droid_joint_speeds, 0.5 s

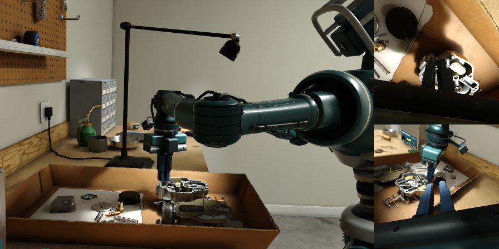R joints 59 11 -70 98 -102 29 -43, 409 217 178, 6 98 -21, 91 4 42, 12. L joints 73 77 -73 107 86 -91 -166, 406 396 80, 0 0 -100, -27 -96 0, 6. Torso joints 428. Camera -231 1007 368, 67 -73 -16, -73 -68 6

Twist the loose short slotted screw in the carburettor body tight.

[0.00, 0.00, 0.00, 0.00, 0.00, 0.00, 0.00, 0.89, -0.04, 0.00, 0.05, 0.00, 0.00, -0.01, 1.01, 0.87, 0.000]
